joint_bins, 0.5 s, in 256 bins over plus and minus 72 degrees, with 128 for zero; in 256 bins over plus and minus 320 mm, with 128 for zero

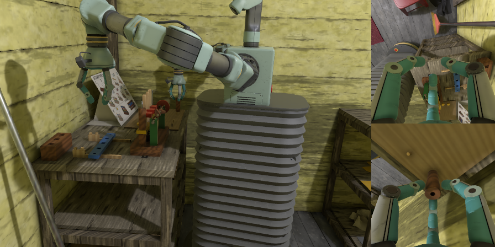R joints 105 69 -118 77 -109 92 -138, 474 -550 856, 0 -1 -100, 44 -90 0, 36, tips 0 -26 147, 23 13 147, -22 13 147. L joints 131 69 -113 92 -124 133 3, 429 478 1060, 0 0 -100, 87 50 0, 34, tips 0 25 146, 22 -13 146, -22 -13 147. Torso joints 301. Base. Camera -33 1277 1253, 23 -93 -29, -97 -25 3

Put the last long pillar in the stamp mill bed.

128 128 128 128 128 128 128 20 128 129 128 127 127 128 129 127 128 128 128 128 128 128 128 128 61 128 128 128 128 128 128 128 128 128 128 128 128 128
